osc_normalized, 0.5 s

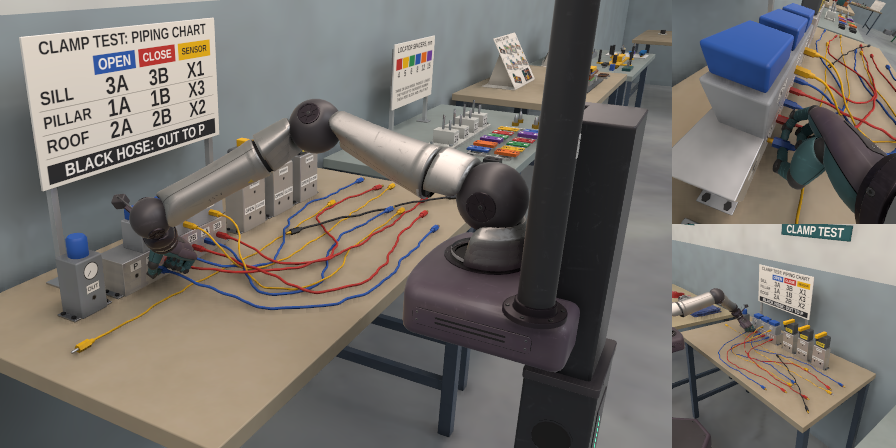R 741 67 25, 39 1 -92, -1 -100 -2, 2, tips 19 34 106, 23 58 108, 6 45 63, -10 43 56, -22 42 50. Base. Camera -227 1044 671, 45 -81 -37, -87 -49 2

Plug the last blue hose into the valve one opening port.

[0.000, 0.000, 0.000, 0.000, 0.000, 0.000, 1.00, 0.001, 0.007, -0.007, 0.001, -0.010, -0.007, 0.000, 0.000, 0.000, 0.000, 0.000, 0.000, 0.000, 0.000, 0.000, 0.000, 0.000, 0.000]
